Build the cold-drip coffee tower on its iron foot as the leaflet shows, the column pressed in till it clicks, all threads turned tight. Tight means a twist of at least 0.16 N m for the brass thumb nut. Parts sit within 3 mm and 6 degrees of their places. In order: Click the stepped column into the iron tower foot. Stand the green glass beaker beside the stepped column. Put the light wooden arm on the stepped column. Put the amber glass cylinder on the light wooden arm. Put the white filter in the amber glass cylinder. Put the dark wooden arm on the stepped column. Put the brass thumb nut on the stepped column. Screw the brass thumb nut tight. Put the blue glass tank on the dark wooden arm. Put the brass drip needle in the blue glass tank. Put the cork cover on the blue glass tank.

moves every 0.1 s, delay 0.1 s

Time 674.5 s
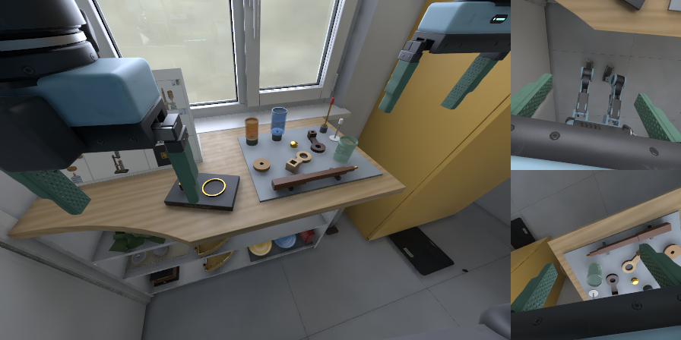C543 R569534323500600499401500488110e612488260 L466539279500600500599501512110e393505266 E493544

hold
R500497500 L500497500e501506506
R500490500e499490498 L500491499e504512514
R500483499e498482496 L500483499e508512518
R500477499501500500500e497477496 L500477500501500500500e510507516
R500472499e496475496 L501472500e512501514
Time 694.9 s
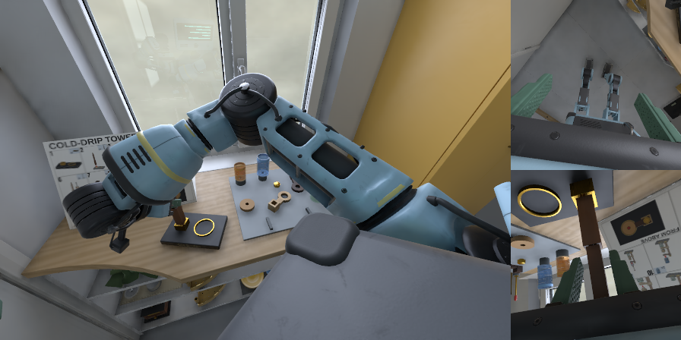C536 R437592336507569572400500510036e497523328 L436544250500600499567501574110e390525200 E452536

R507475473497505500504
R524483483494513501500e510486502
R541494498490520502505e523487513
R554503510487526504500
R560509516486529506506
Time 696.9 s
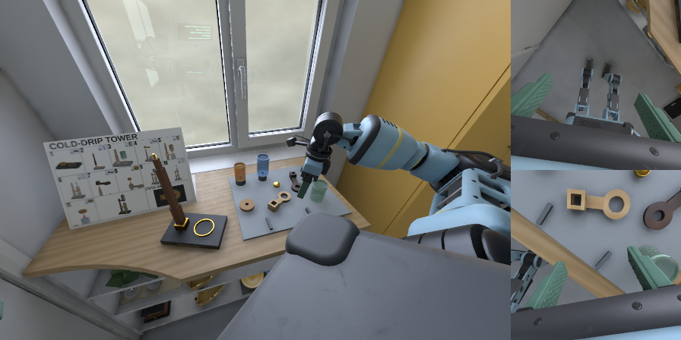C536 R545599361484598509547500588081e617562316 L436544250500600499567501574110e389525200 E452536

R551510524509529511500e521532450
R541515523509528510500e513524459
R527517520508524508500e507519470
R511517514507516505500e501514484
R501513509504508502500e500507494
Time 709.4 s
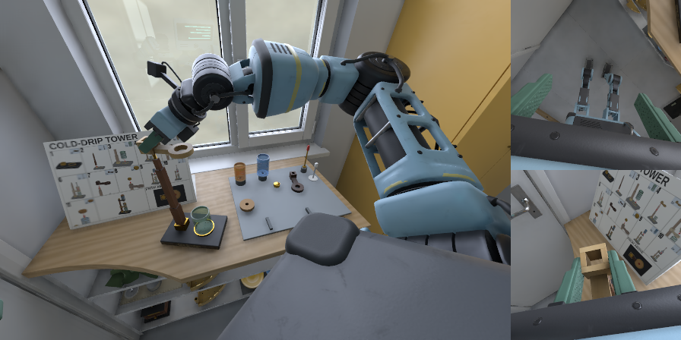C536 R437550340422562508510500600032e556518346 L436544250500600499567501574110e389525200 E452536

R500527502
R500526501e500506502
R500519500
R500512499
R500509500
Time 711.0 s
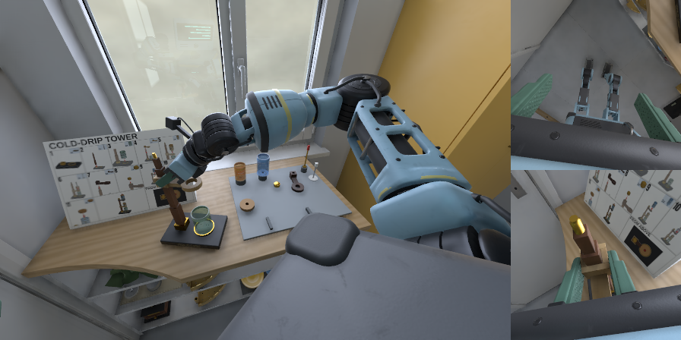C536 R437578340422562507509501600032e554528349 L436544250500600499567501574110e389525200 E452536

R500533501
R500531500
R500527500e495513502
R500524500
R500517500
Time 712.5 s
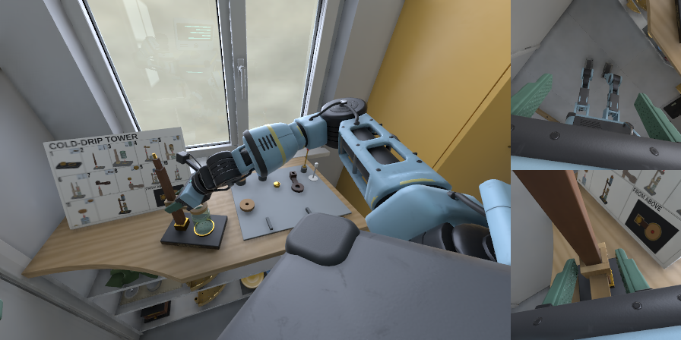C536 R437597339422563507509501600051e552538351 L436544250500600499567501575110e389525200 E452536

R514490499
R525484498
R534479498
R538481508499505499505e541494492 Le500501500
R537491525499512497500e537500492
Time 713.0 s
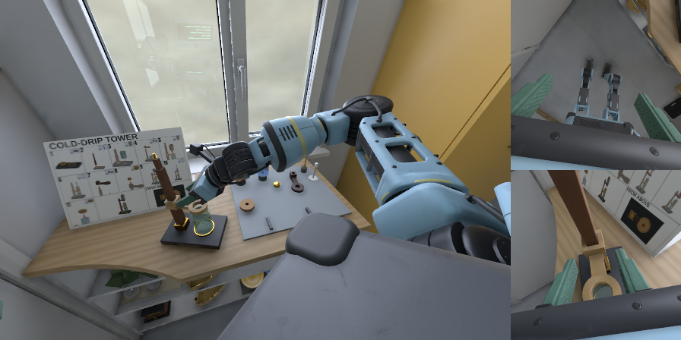C536 R451588340423563509512501599056e567536349 L436544250500600500567501574110e389525200 E452536

R536501541499519494508e529505493
R534509553498524493500e520503494
R533513558497527493508
R532513558496527493500
R533512558496527493504
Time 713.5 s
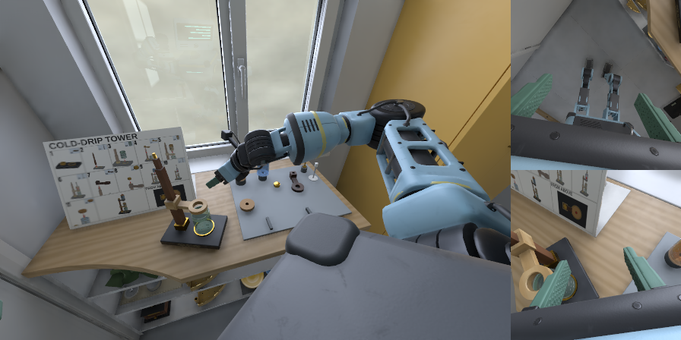C536 R470592368441572536553501585072e578538346 L436544250500600499567501575110e390525200 E452536

R534513558496527493500e498499500
R530515554495526494500e492495502
R523518548495525495500
R514519537495521496500
R504517522497515497500
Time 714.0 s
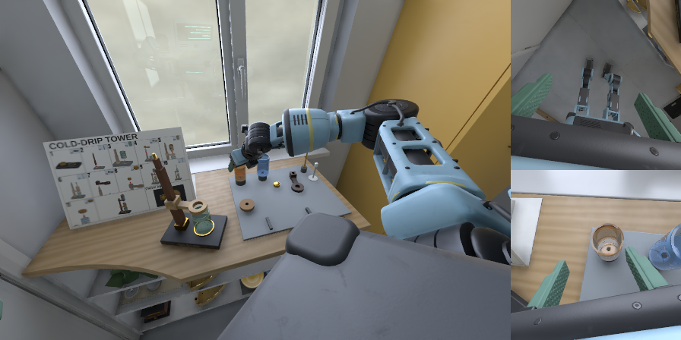C536 R484601395469581549585500552076e573538348 L436544250500600499567501575110e390525200 E452536

R499512511499508498500
hold
hold
R500500500500500500500
R500500500
R499503502
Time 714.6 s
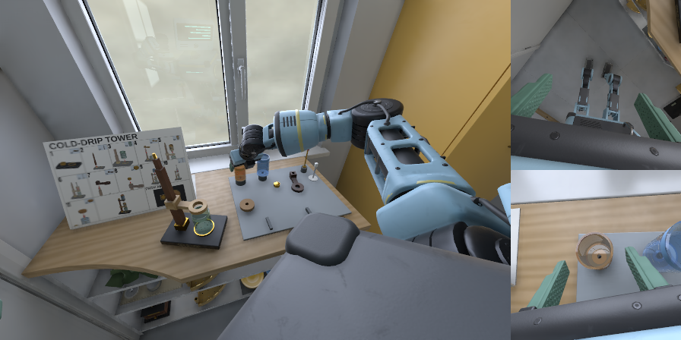C536 R484605398475582551589499546076e569538349 L436544250500600499567501575110e389525200 E452536

R497509505
R496514508500500501494
R495515509
R496513509500500500494
R497510507
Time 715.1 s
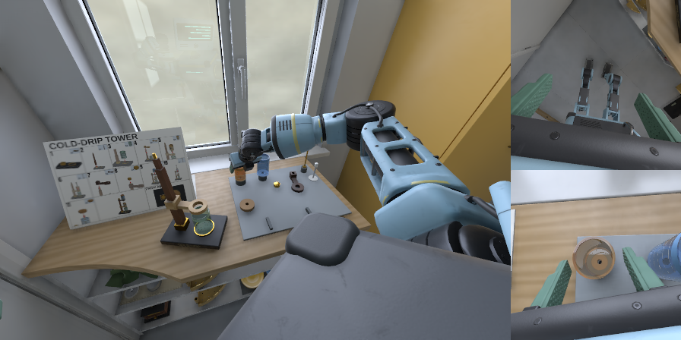C536 R482610401474582550589500546065e565540350 L436544250500600499567501575110e390525200 E452536

R498507504500500500494
R499503502
R500501501500500500494
hold
R500500500500500500494
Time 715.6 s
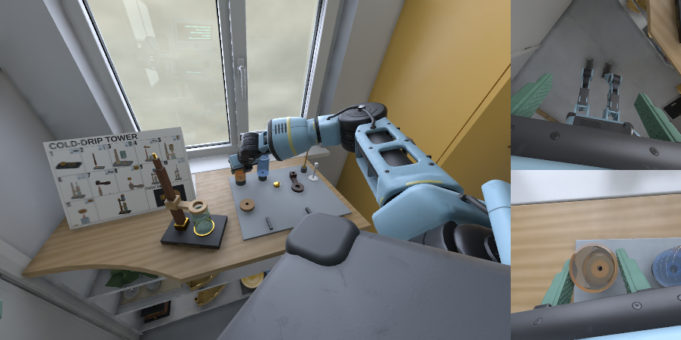C536 R481613403474582550589500546053e564541350 L436544250500600499567501575110e390525200 E452536

hold
R500500500500500500494
hold
R500495500
R500485500
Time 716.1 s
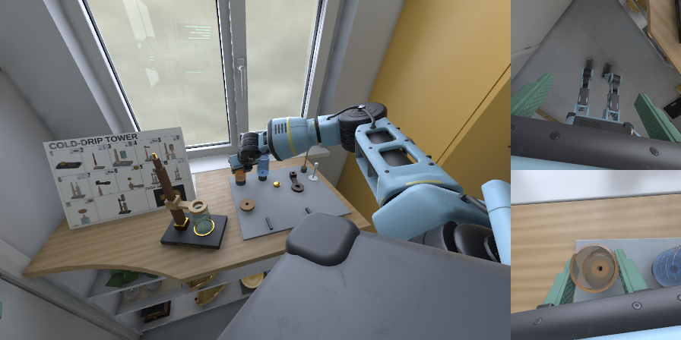C536 R481613403474582550589500546049e564541350 L436544250500600499567501575110e390525200 E452536

R499473498500498500500
R498465495500493500500
R492465482500486500500
R484468464500478500500
R477472451500472500500e513492495
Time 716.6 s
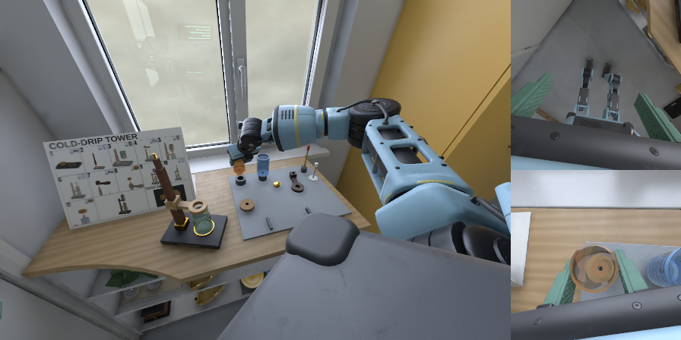C536 R477596394464582544578500563049e570537349 L436544250500600499567501575110e389525200 E452536

R476473446500470500500e507493497
R475474444500470500500e503493498
R476475443499470501500e498492499
R476478443499470501500e493492500
R476483441500469500500e489491501
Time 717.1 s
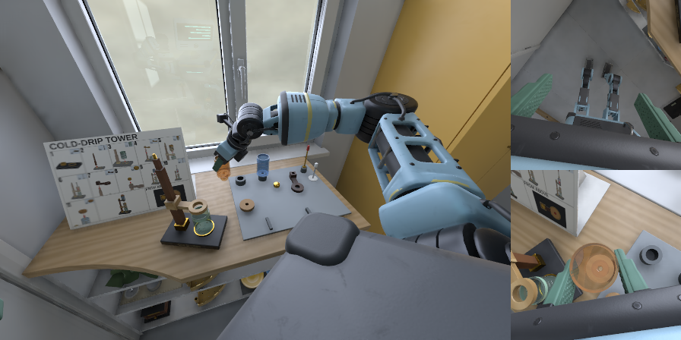C536 R464582365446582518532500595049e571533348 L435544250500600499567501575110e389525200 E452536

R477489442500470500500
R479495446499473500500
R483502456499478500500
R488503470500485500500
R493502484500492500500
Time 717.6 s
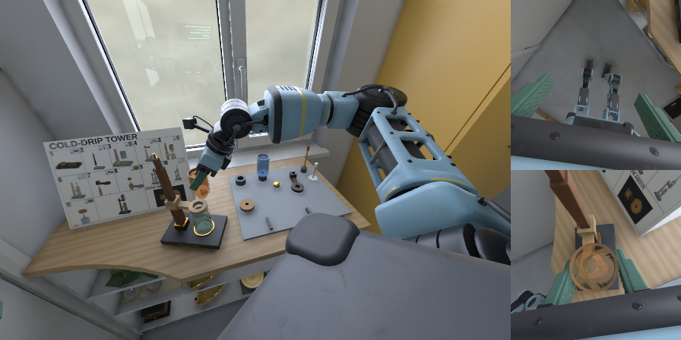C536 R455580340444582494490501599049e563531349 L436544250500600499567501575110e390525200 E452536

R498501494
hold
hold
hold
R500503500500500501500
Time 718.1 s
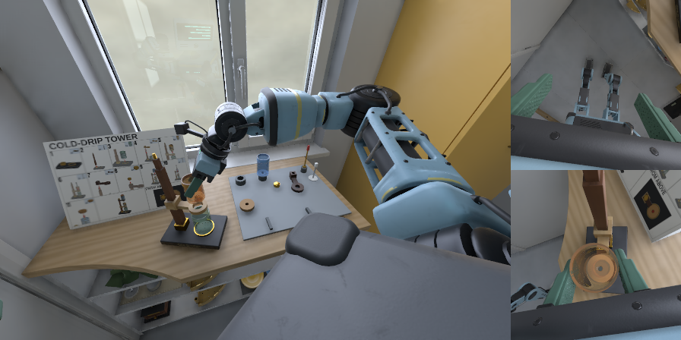C536 R454580337444582491486501599049e562531349 L436544250500600499567501574110e389525200 E452536

R499506500500500502500
R500507500
R500508500
R500510500e499500500
R499512500
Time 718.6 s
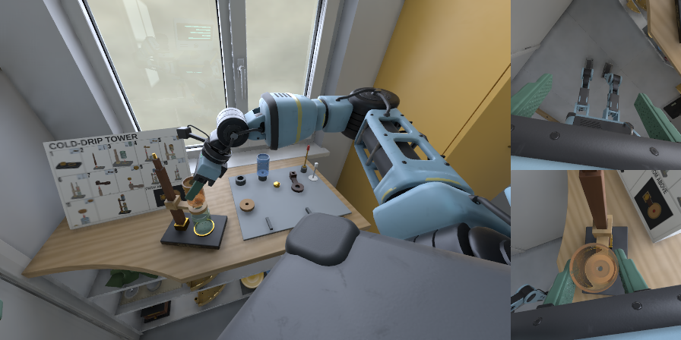C536 R454584337442581491486501599049e562532349 L436544250500600499567501575110e389525200 E452536

R499510500
R499508500
R500504500
hold
hold
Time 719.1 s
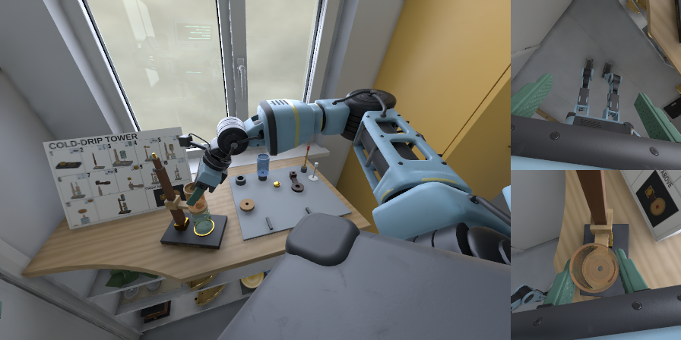C536 R454588337442581491486500599049e562533350 L436544250500600499567501575110e390525200 E452536

R500501500500500500519
hold
hold
hold
R503495500
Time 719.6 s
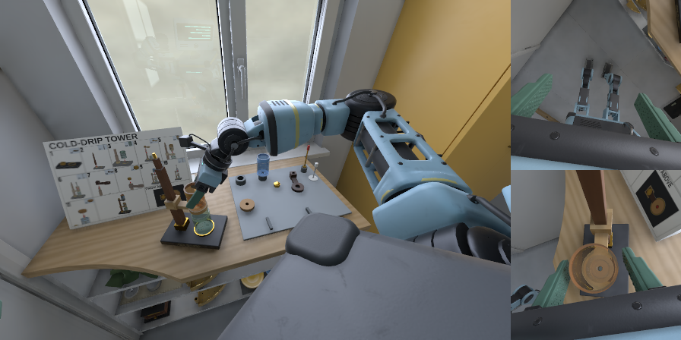C536 R454588337442581491486500599068e562533350 L436544250500600499567501575110e390525200 E452536

R509487501
R517480504
R525476506500501500500
R534481512500505500496
R543493521500510500500
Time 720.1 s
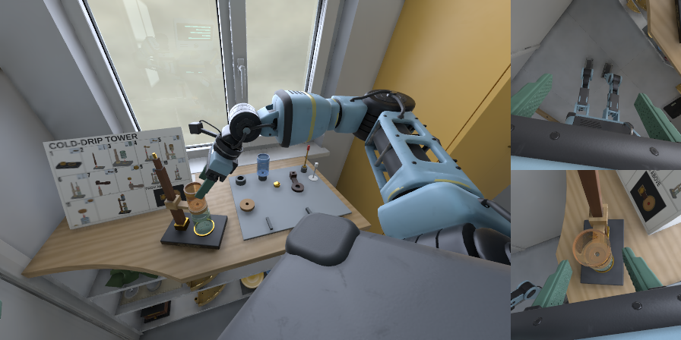C536 R465579341442581493489500599064e574534347 L436544250500600499567501575110e390525200 E452536

R548504527500513499496
R550508529500515499500
R550509529500515500496
R551509529500514500500
R551509529500514499497
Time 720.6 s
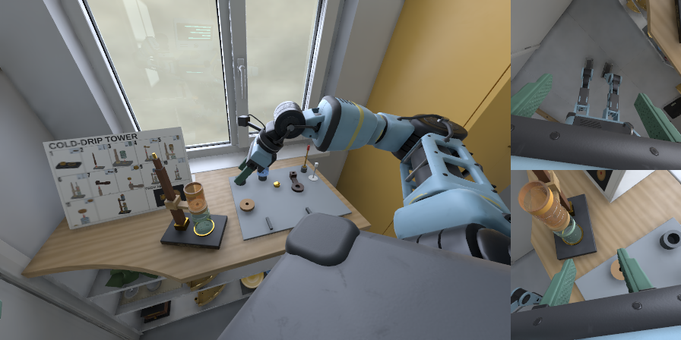C536 R492582356442581509515500599056e599547336 L436544250500600499567501575110e390525200 E452536

R550509529500514499500e531524472
R550509529500514499496e528525473
R550509529500514500500
R552509529500515500496
R552509529500515499500e517518475
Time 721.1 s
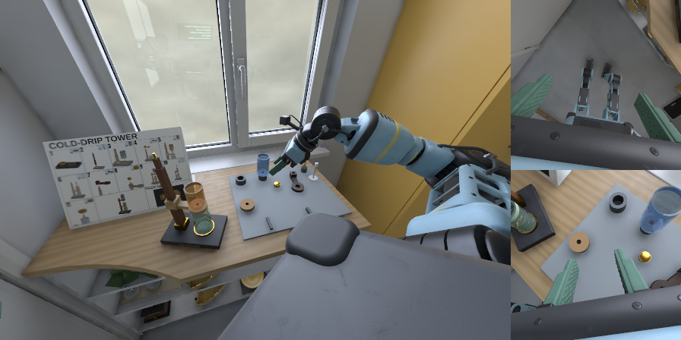C536 R520587372447581524541500591045e614559321 L436544250500600499567501574110e390525200 E452536

R551509529500515499497
R551509529499514500500
R552509529499514500500e510509482
R551508528500514499500e507511485
R551508528500515499500e505509488
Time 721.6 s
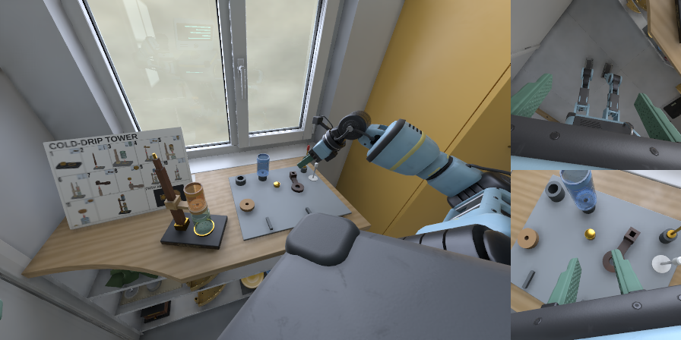C536 R548591388456582536564501577042e620566310 L436544250500600499567501575110e389525200 E452536

R551509528500515499500e505503490
R545512527500514499500e502501496
R536516527500514500500
R522517523500512500500
R508516516501508499500
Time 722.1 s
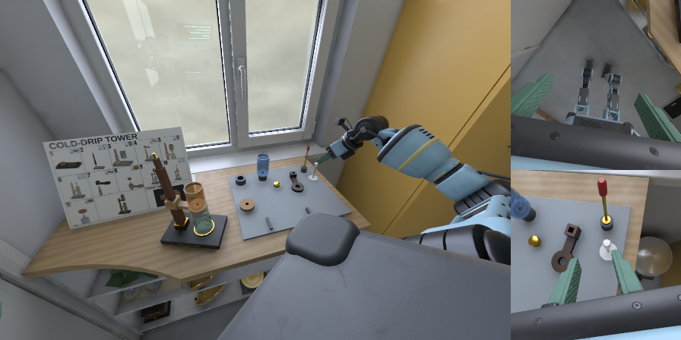C536 R570599402467583546582501558042e621566308 L436544250500600499567501575110e389525200 E452536

R499510509501504499500
R498504503
hold
hold
R498507503
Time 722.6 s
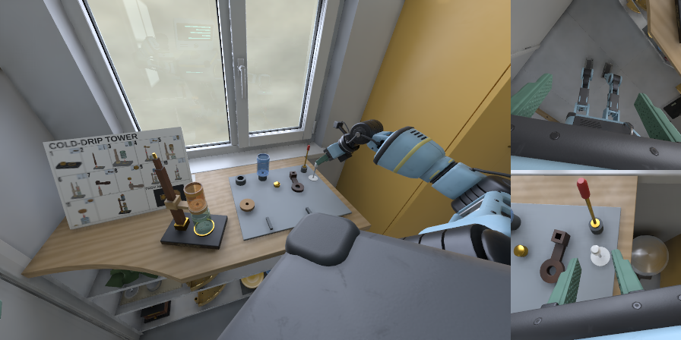C536 R569601404469582547584500555042e620565310 L436544250500600499567501575110e390525200 E452536

R495513507500500500494e496501506
R494515508e495501508
R494514508500500500494e495498509
R496513507e496498507
R497509505500500500494
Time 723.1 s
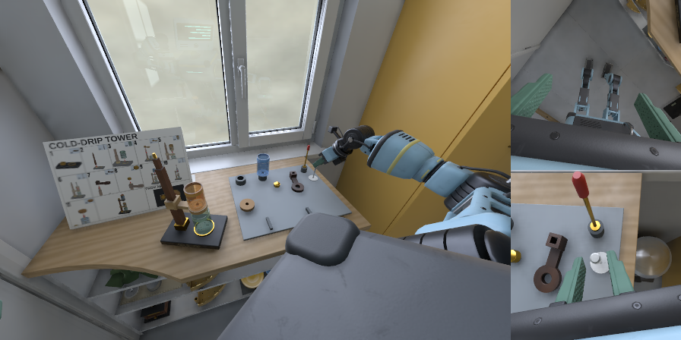C536 R567609408469583547584500555030e618565313 L436544250500600499567501574110e390525200 E452536

R498505503
R499502501500500500494
R500500500
R500500500500500500494
hold
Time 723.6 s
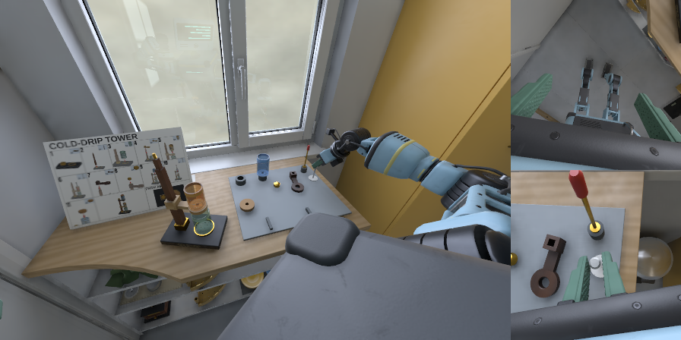C536 R566610409469583547584500555013e618565314 L436544250500600499567501575110e389525200 E452536

R500500500500500500496
hold
R500498499500500500496
R499489499500499500504
R495478496500496500500
R479472486500492500500e499499502
R462471476500488500500e498500503
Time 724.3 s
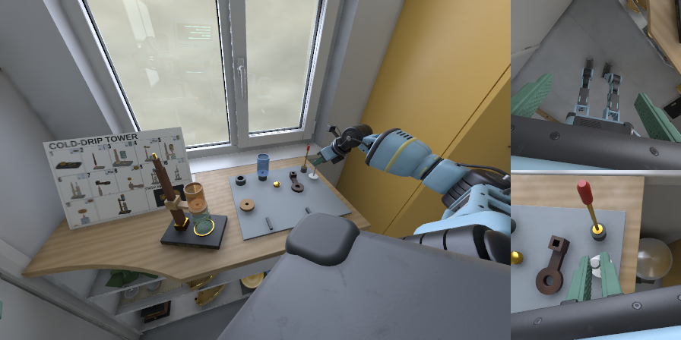C536 R564604407467583546581500558013e618564314 L436544250500600499567501575110e389525200 E452536

R453473471500486500500e497498505
R450474469500485501500e496493508
R449475469500485501500e493492512
R449476469499485500500e491491515
R450476469499486500500e488488518
